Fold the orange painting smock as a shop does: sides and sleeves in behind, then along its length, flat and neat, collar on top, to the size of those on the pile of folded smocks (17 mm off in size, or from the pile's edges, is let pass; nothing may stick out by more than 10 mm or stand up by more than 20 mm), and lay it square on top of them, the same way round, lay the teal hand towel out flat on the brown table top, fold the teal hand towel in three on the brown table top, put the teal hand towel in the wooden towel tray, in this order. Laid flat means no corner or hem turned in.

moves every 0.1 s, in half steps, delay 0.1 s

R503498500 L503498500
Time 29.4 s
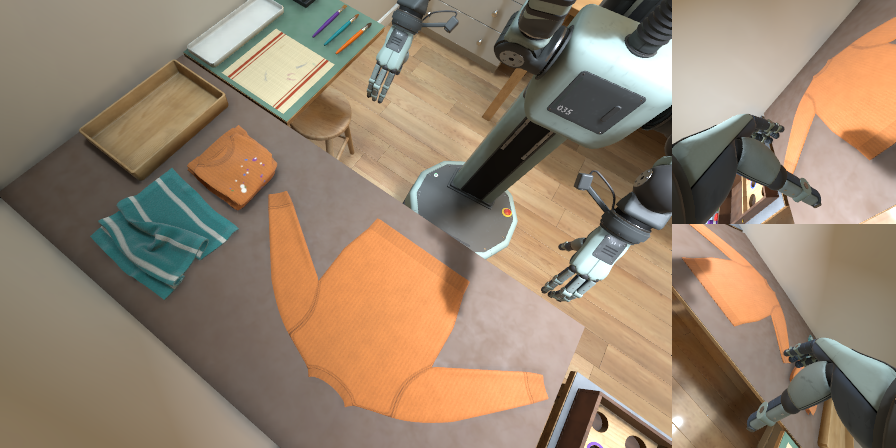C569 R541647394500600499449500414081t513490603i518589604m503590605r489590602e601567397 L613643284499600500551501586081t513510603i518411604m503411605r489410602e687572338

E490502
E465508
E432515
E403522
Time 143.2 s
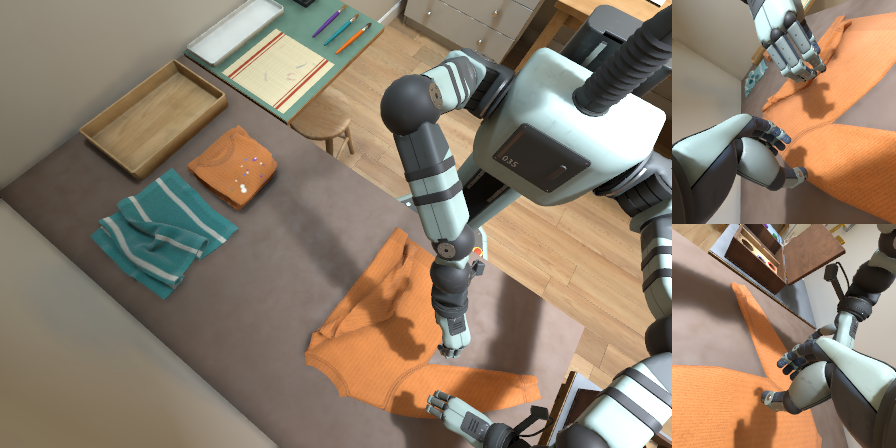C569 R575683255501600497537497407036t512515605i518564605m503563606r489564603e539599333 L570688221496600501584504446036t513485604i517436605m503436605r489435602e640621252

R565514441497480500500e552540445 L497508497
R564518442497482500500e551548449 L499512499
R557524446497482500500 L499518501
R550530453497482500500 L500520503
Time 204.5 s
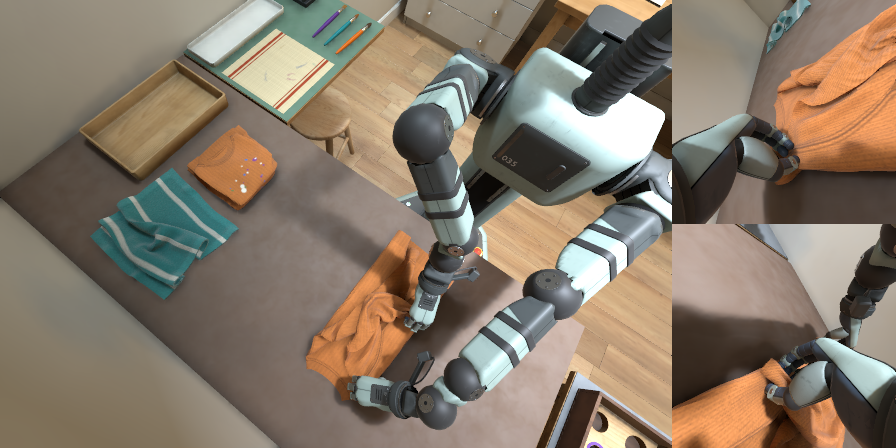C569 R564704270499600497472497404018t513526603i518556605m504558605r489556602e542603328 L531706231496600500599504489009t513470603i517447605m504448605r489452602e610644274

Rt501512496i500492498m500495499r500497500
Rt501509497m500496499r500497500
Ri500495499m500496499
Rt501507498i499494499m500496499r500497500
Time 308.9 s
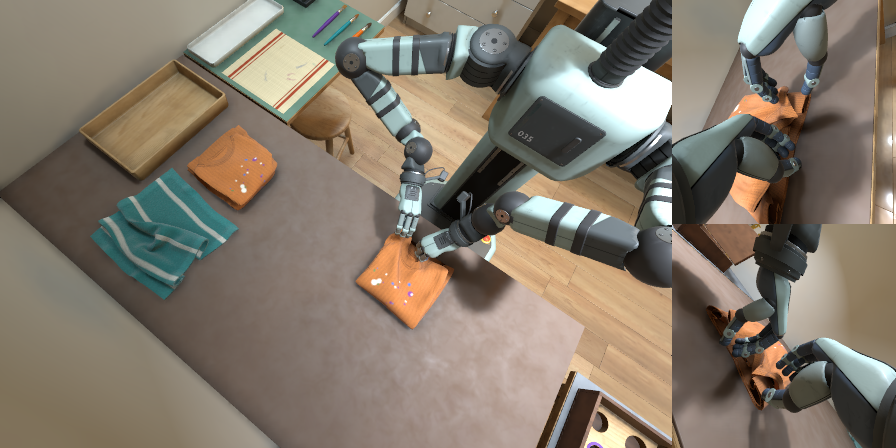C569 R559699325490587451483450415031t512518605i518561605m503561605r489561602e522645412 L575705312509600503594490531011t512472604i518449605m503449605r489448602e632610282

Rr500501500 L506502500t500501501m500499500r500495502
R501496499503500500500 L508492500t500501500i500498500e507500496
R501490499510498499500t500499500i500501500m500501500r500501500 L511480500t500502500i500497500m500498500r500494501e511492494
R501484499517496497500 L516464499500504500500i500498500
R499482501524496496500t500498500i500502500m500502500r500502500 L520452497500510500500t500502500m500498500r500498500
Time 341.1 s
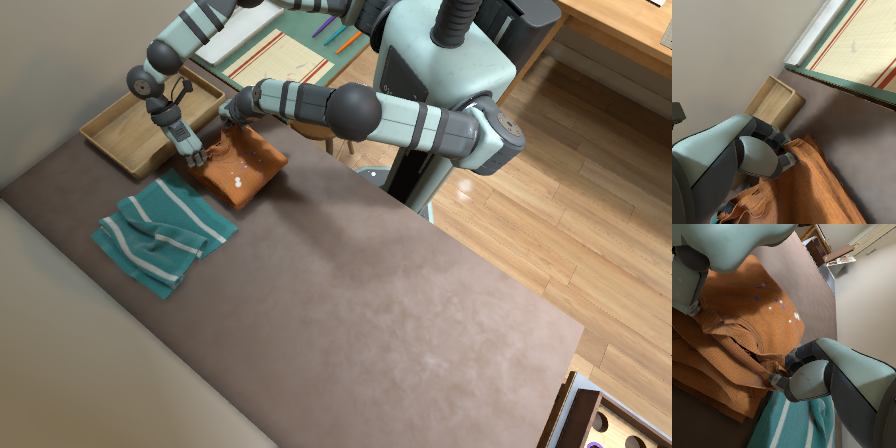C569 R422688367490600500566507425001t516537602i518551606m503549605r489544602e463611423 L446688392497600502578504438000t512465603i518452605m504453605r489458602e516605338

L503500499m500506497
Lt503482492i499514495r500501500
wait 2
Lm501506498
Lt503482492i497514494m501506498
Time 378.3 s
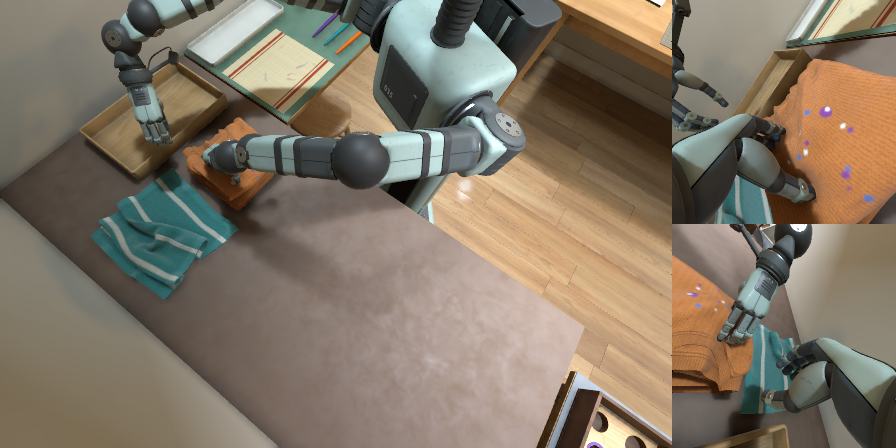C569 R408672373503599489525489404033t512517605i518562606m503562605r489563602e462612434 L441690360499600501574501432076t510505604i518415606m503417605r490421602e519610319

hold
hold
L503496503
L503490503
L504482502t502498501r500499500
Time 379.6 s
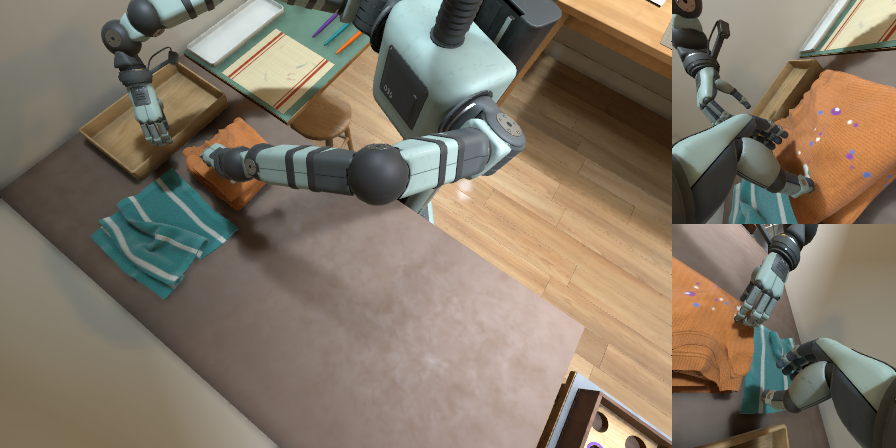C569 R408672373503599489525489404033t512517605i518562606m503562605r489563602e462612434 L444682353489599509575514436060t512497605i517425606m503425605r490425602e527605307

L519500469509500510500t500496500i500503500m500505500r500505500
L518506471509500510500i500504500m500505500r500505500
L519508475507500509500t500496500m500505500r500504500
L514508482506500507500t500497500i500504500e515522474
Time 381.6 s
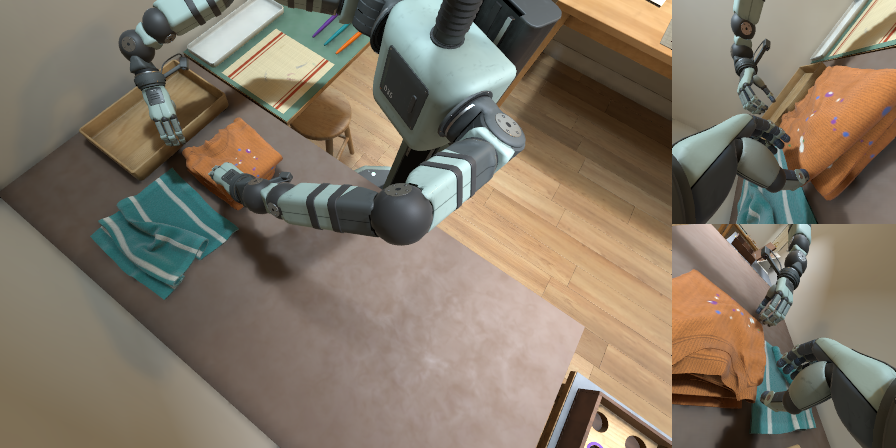C569 R414679377511595471533469411038t512514605i518564606m503565605r489565602e460622443 L448684345479596518574527438042t513488604i517434605m503433605r490433602e533610296

R510534497
R508530497
R505522498
R504514500
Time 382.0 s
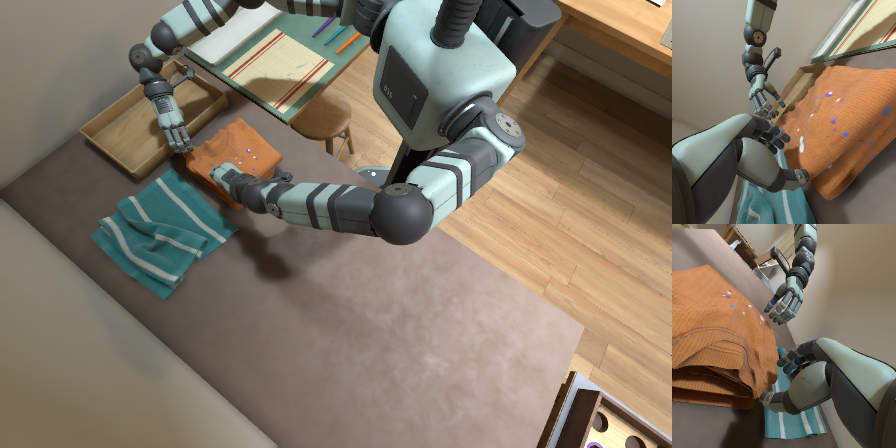C569 R415686377513594469535466413040t513513605i518565606m503566605r489566602e460627443 L448684345479596518574527438042t513488604i517434605m503433605r490433602e533610296

hold
hold
R504498500
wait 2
R504502500
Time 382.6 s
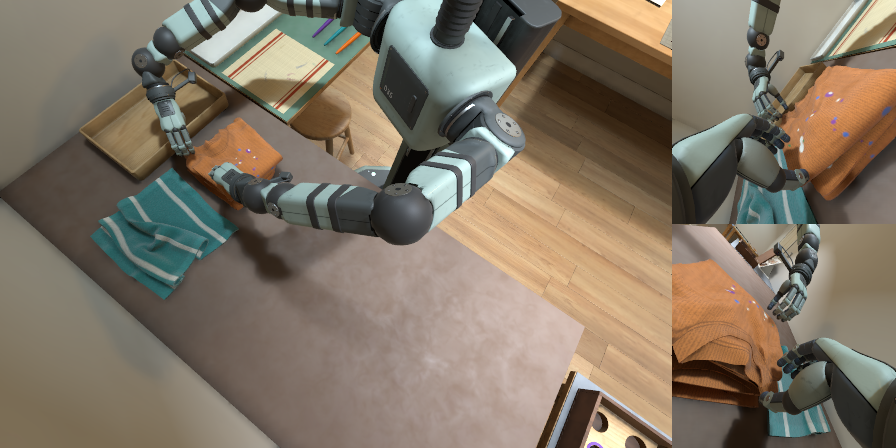C569 R415688377513594469535466413040t513513605i518565606m503566605r489566602e460628443 L448684345479596518574527438042t513488604i517434605m503433605r490433602e533610296

R504506500
R506510502
R506514502
R506516500
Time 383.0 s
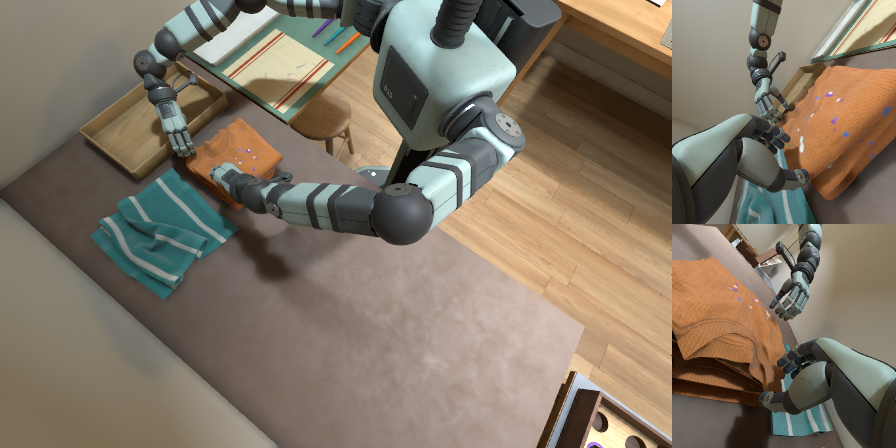C569 R415691377513594469535466412040t513513605i518565606m503566605r489566602e460629443 L448684345479596518574527438042t513488604i517434605m503433605r490433602e533610296

R504514500497500501500
R504512500
R504508502
hold
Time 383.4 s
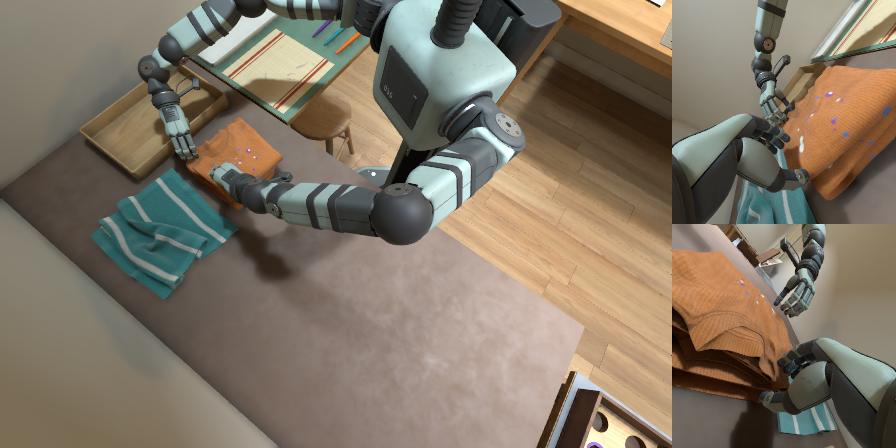C569 R416694377512594468535465413040t513513605i518566606m503566605r489566602e460632443 L448684345479596518574527438042t513488604i517434605m503433605r490433602e533610296

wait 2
R505498498t500502500i500498500m500498500r500498500
R506498496t500504500i500497500m500499500r500495500
R506496496t500510498i500494499m500497499r500494500
R506496496t500503500i500497500m500497500r500498500
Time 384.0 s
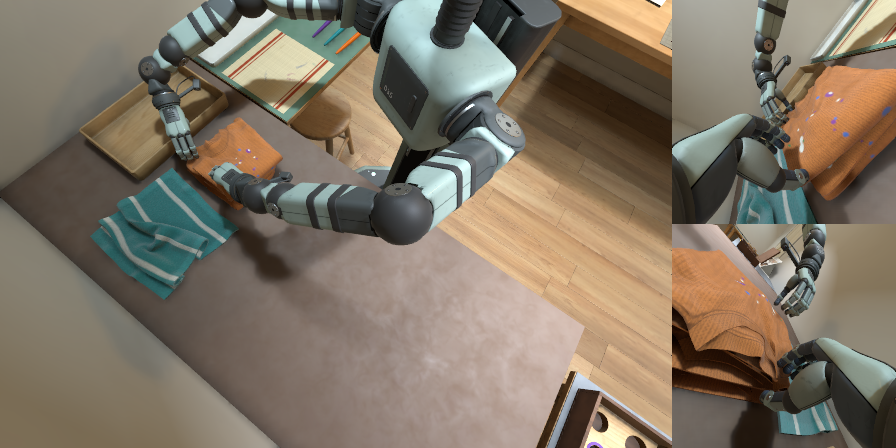C569 R416694376512594468535465413034t513517604i518563606m503564605r489562602e460631443 L448684345479596518574527438042t513488604i517434605m503433605r490433602e533610296

R504496495t500502500i500496500m500495500r500497500
R504496495t500501500i500496500r500497500
R506498496t500503500i500496500m500495500r500496500
R506498496m500499500r500495500
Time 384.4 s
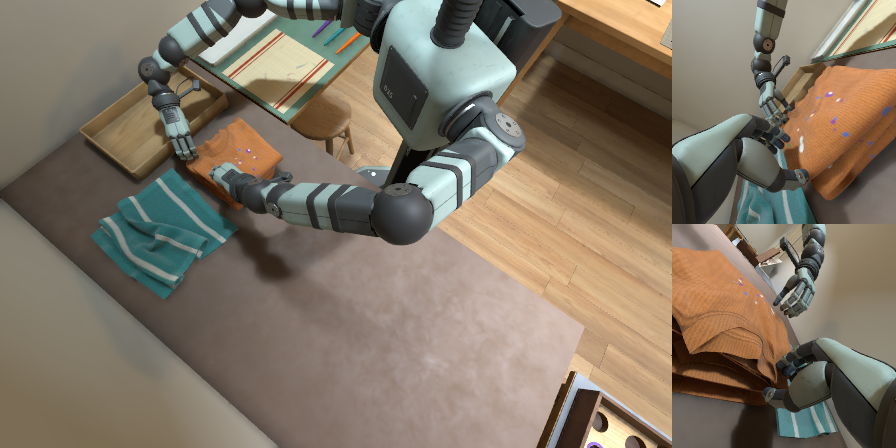C569 R416694376512594468535465413027t513520604i518559605m503560605r489559602e460631442 L448684345479596518574527438042t513488604i517434605m503433605r490433602e533610296

R506496496t500510498i500494498m500498499r500495500
R506496496t501516496i500490498m500496499
R506496496t501515496i500491498m500495499r500497500
Rt501510497
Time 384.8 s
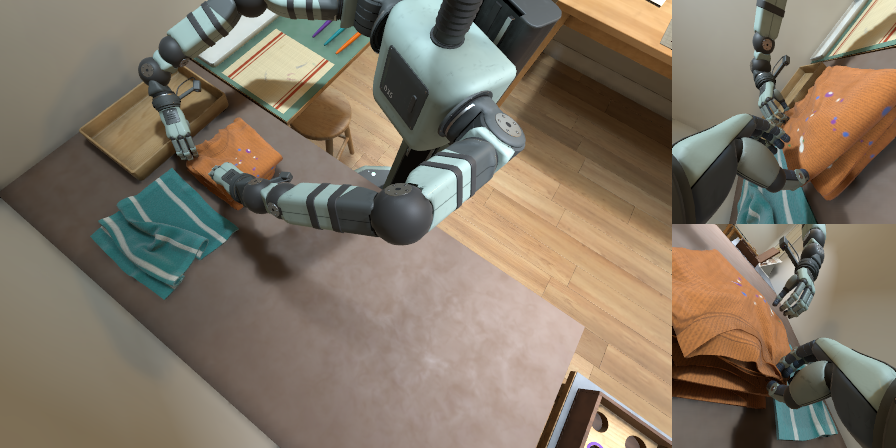C569 R417693375512594468535465413011t513531602i518552604m503557604r489554602e460631442 L448684345479596518574527438042t513488604i517434605m503433605r490433602e533610296

R506498496t501506498i499495498m500496499r500497500
R504498495t501506498i499494498r500497500
R503496497m500497499r500497500
Rm500497500
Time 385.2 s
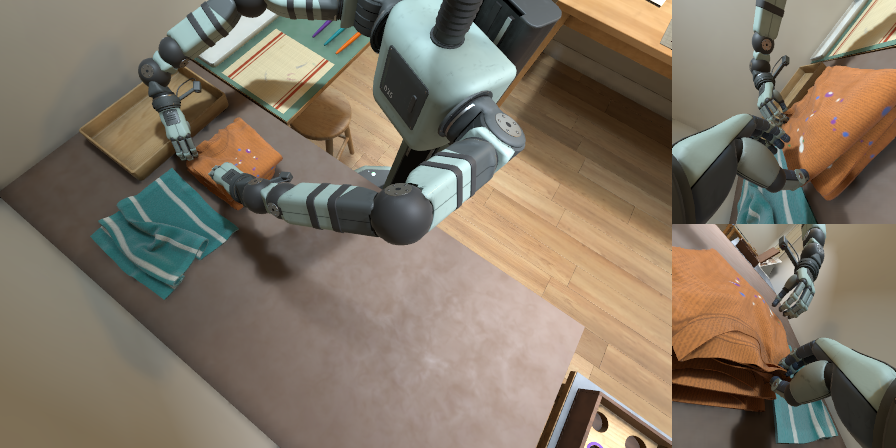C569 R417693374512594468535465413004t513535601i517550604m503553604r489551602e460631442 L448684345479596518574527438042t513488604i517434605m503433605r490433602e533610296

Rt501506498i500494498r500498500
Rt501507498i500493498
Rm500498500
Rt501508497i500492498m500497499r500499500
Rt501508497r500498500
hold
hold
Rt501509497i499492497m500497499
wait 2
Ri500491497r500499500
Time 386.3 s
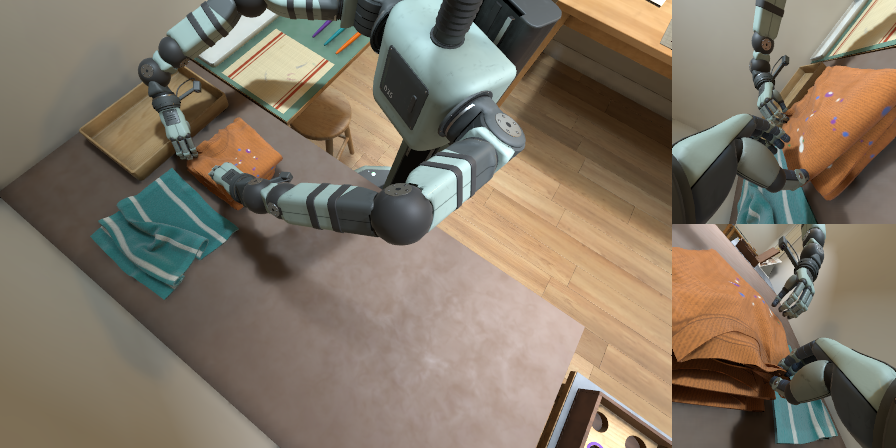C569 R417693374512594468535465413003t513535602i517550605m503550604r489546602e460631442 L448684345479596518574527438042t513488604i517434605m503433605r490433602e533610296

Rm501497499
R504494500
R504490500t501510496
R504486500m500497499
R503484499
R503482499
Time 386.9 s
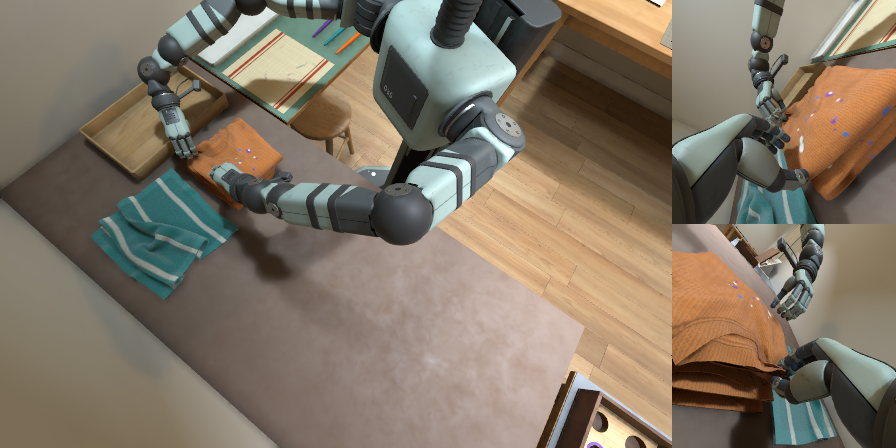C569 R417692374512594468535465413002t513535602i518549605m504550604r489546602e460629443 L448684345479596518574527438042t513488604i517434605m503433605r490433602e533610296

R503482497m500497499
R503482497502498501500i499490497
R504484495502496501500r500499500
R506486491500496500500
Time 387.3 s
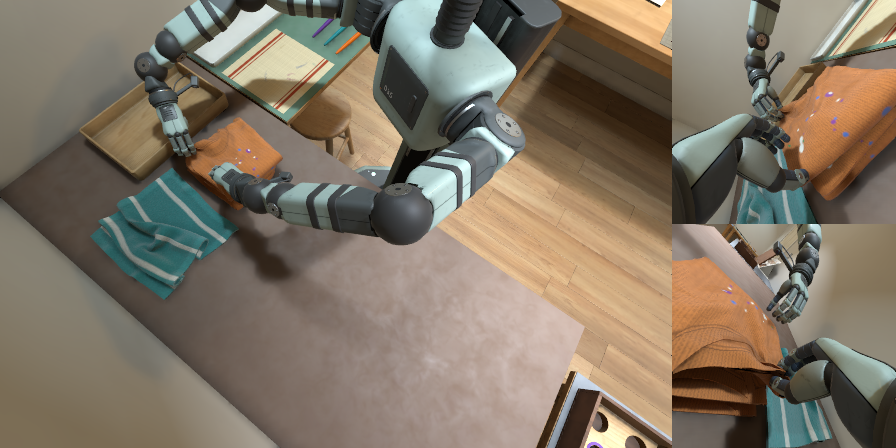C569 R417688373513594468535466413002t513535602i518549605m504550604r489546602e460627442 L448684345479596518574527438042t513488604i517434605m503433605r490433602e533610296

R505490487500494500500m500496499
R506492485500494500500t501511496
R506496485500494500500
R505498489500494500500r500499500
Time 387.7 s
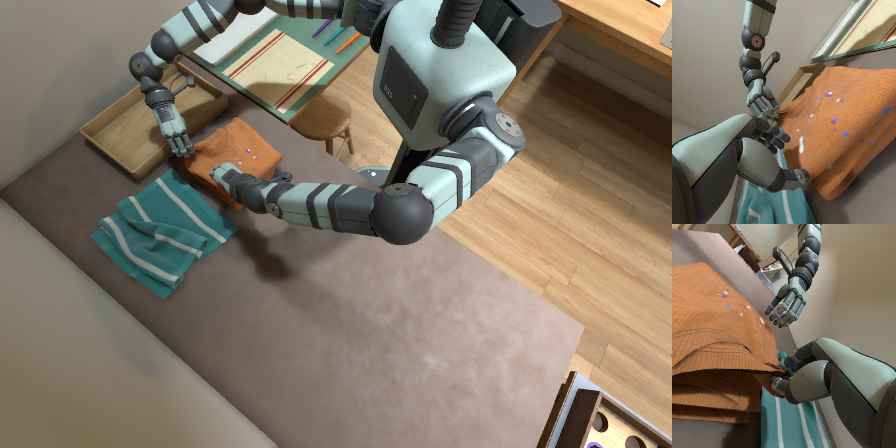C569 R417686371514594469539466414002t513534603i517549605m503549604r489545602e459627439 L448684345479596518574527438042t513488604i517434605m503433605r490433602e533610296

R505504493i500489497
R506510496i500489496
R504512500t501512495
R502512501m500496499r500499500
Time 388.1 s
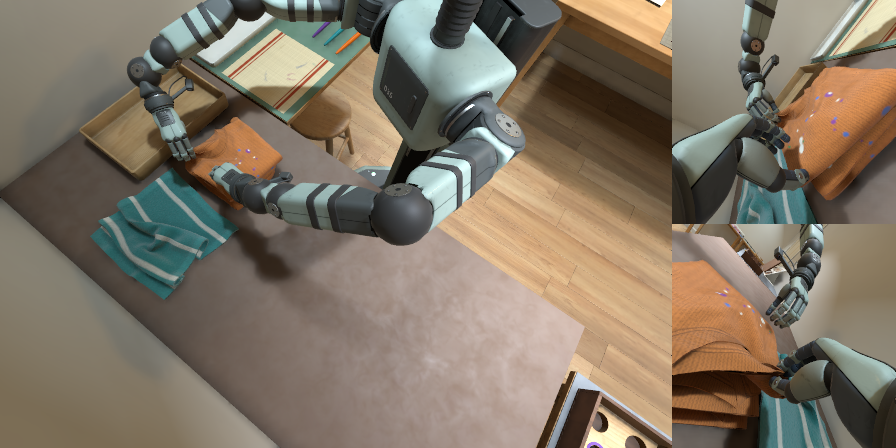C569 R418688369515594469541466415002t513534603i518548606m503549604r489544602e459629436 L448684345479596518574527438042t513488604i517434605m503433605r490433602e533610296

R503512499
R504508500
R504504500
Ri499489496
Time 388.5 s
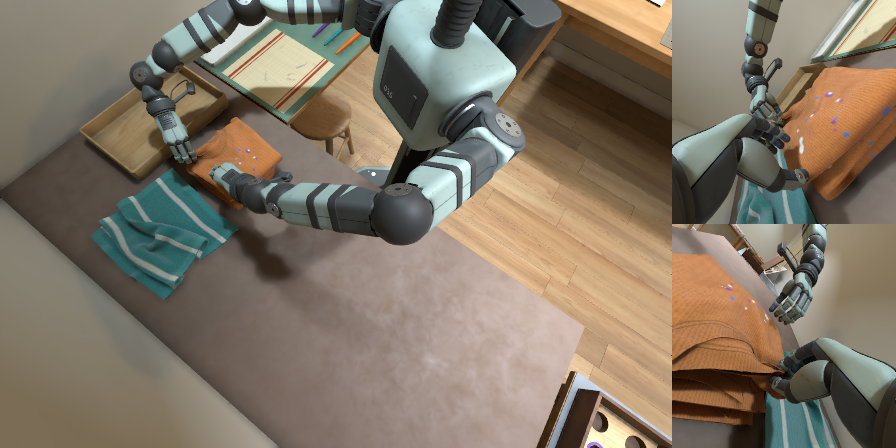C569 R417690369515594469541466415002t513534603i518549605m503548605r489543602e459631435 L448684345479596518574527438042t513488604i517434605m503433605r490433602e533610296

Rt501513495
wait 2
R506498502
R509498504499502502500
R509498506499504502500m501496498
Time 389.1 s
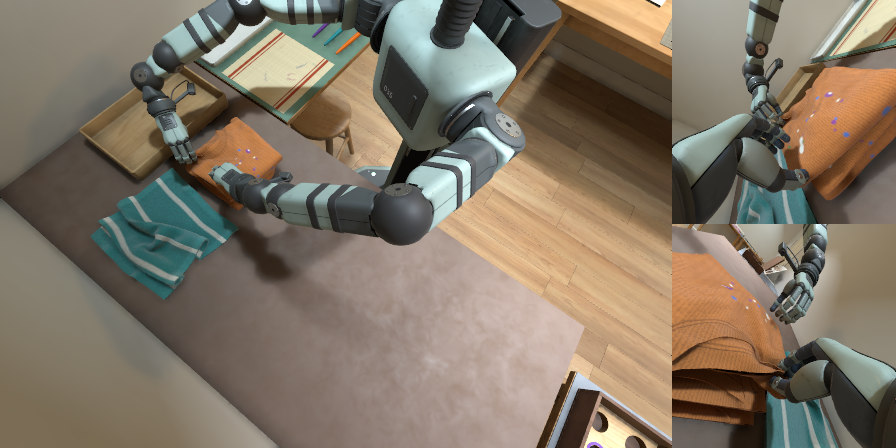C569 R418691369514594469540466415002t513534603i517549606m503548605r489543602e459630437 L448684344479596518574527438042t513488604i517434605m503433605r490433602e533610296

R508500507500504500500
R506504507
R505504504m500496498
R506506502
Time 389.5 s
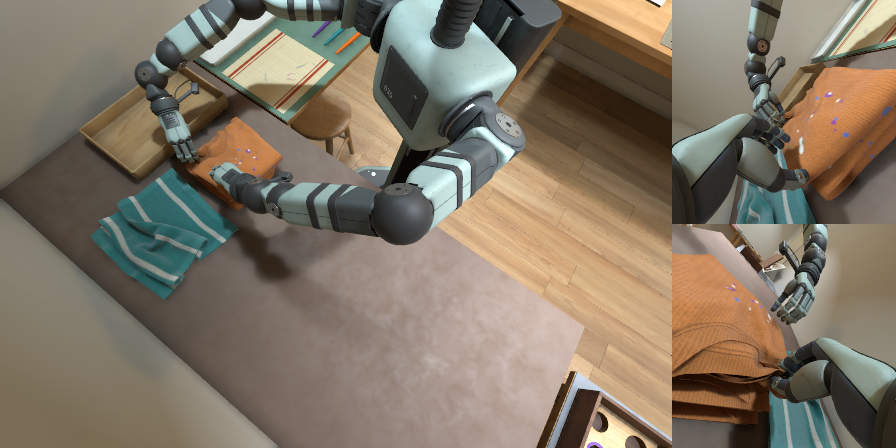C569 R418691371514594469539466415002t513534603i517549606m504548605r489543602e459630439 L448684345479596518574527438042t513488604i517434605m503433605r490433602e533610296

R506506502
hold
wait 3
R502498501t501511496i500489496
R501498503t500505499i500494498m500499500r500503500
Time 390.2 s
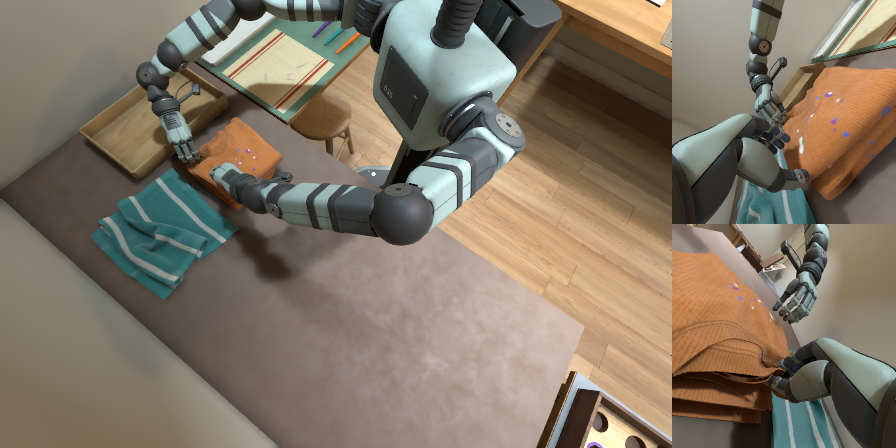C569 R419692371514594469539466415002t513535603i517549606m504548605r489543602e459630439 L448684345479596518574527438042t513488604i517434605m503433605r490433602e533610296

R502498505t499494501i500502499m500504500r500509500
R501498507i500501499m500502500r500507500
R500496506t499491501i500505500m500505500r500508500
R500496506t500494500i500502500m500501500r500502500
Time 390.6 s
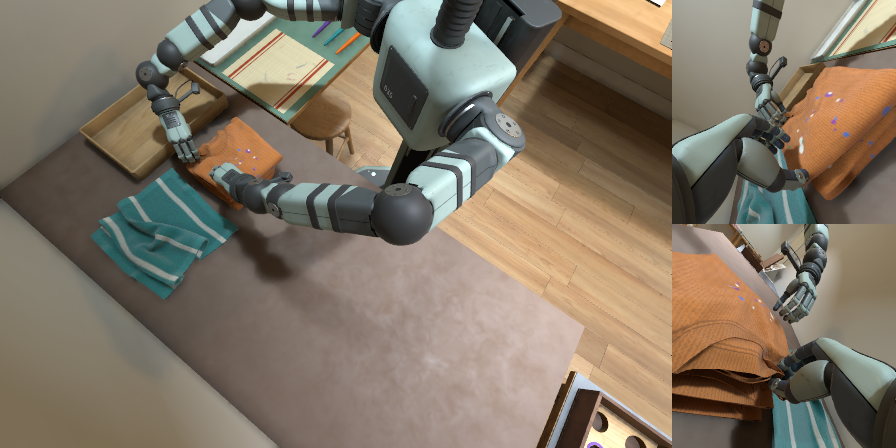C569 R418692372514594469539466415008t513530604i518550605m504550605r489550602e459630439 L448684345479596518574527438042t513488604i517434605m503433605r490433602e533610296

R501496507t500495500i500504500m500504500r500504500
R501494507t500499500i500501500m500501500r500502500
R500494504t500496500i500505500m500505500r500505500
R500496504t500498500i500502500m500502500r500503500
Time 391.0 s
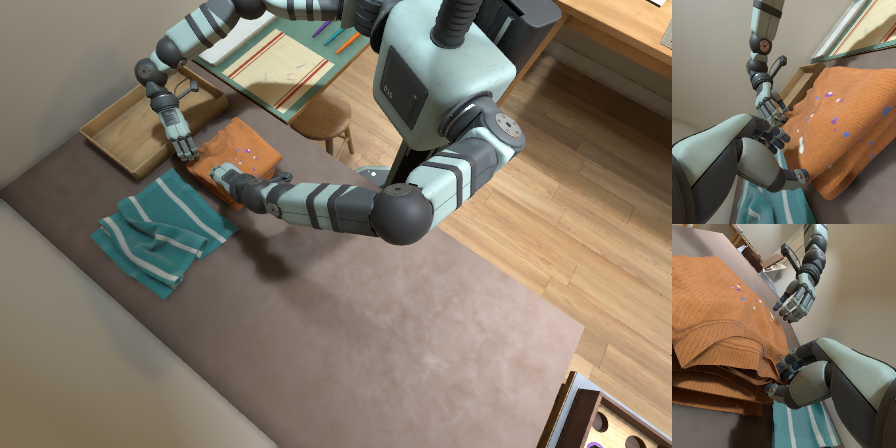C569 R417692373514594469539466415017t512525604i518554605m503554605r489554602e459630440 L448684345479596518574527438042t513488604i517434605m503433605r490433602e533610296

R502496505t500495500i500505500m500505500r500505500
R501496507t500493500i500507500m500507500r500507500
R501494507t500492500i500508500m500508500r500508500
R501494507
